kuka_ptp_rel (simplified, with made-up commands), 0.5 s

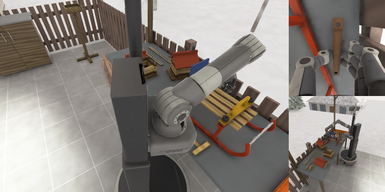R joints -20 65 31 72 -53 62 29, 589 419 64, 0 0 -100, 97 23 0, 17, tips 0 -21 175, 30 19 178, 0 19 178, -30 20 178. Torso joints 791. Base. Camera -82 -394 867, 7 72 -69, 99 -11 -2

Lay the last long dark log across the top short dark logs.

PTP_REL {A1 1.08, A2 -10.57, A3 3.53, A4 3.10, A5 1.19, A6 8.74, A7 -6.15}
GRIP(2.7)
SET_torso({t1 -1.1})
